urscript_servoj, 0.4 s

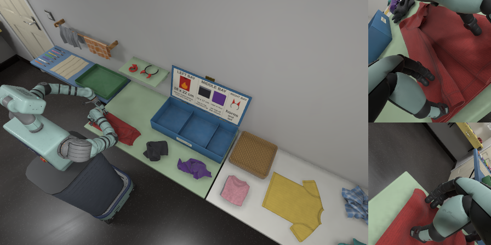R joints 44 0 -62 72 68 -64 -8, 340 173 15, 0 1 -100, 0 100 1, 44, tips 13 11 104, 18 67 105, 4 67 105. L joints 57 51 -82 78 130 -48 -62, 452 174 19, 0 1 -100, 0 100 1, 43, tips 12 -11 105, 18 -67 106, 3 -67 106. Torso joints 323. Base. Camera -81 -924 1385, 48 28 -83, 51 -86 1
servoj([0.7711, -0.0019, -1.0764, 1.2551, 1.1923, -1.1140, -0.1462]) # right
rq_move(115) # right
set_thumb([0.013, 0.011, 0.104]) # right
set_index([0.018, 0.067, 0.105]) # right
set_middle([0.004, 0.067, 0.105]) # right
servoj([1.0008, 0.8816, -1.4354, 1.3683, 2.2730, -0.8440, -1.0826]) # left
rq_move(118) # left
set_thumb([0.012, -0.011, 0.105]) # left
set_index([0.018, -0.067, 0.106]) # left
set_middle([0.003, -0.067, 0.106]) # left
set_torso([0.323])
set_base([0.000, 0.000, 0.0000])

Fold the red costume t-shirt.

servoj([0.7713, -0.0026, -1.0795, 1.2509, 1.1900, -1.1177, -0.1436]) # right
rq_move(212) # right
set_thumb([0.014, 0.031, 0.101]) # right
set_index([0.018, 0.054, 0.103]) # right
set_middle([0.004, 0.060, 0.103]) # right
servoj([0.9973, 0.8766, -1.4335, 1.3607, 2.2730, -0.8446, -1.0873]) # left
rq_move(170) # left
set_thumb([0.014, -0.022, 0.104]) # left
set_index([0.018, -0.060, 0.105]) # left
set_middle([0.003, -0.064, 0.105]) # left
